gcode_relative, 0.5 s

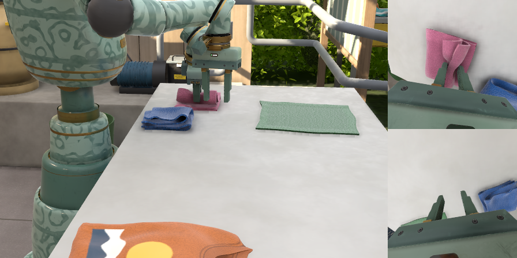R 435 -242 925, 1 0 -100, -98 22 -1, 41. L 358 65 842, -1 34 -94, -1 -94 -34, 26. Base. Camera 502 -1479 1269, -9 94 -33, 99 10 0

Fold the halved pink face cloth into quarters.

T2 G91 G1 X-0.1 Y-10.1 Z-0.2 A-5.1 B-0.2 C0.0 S25.5
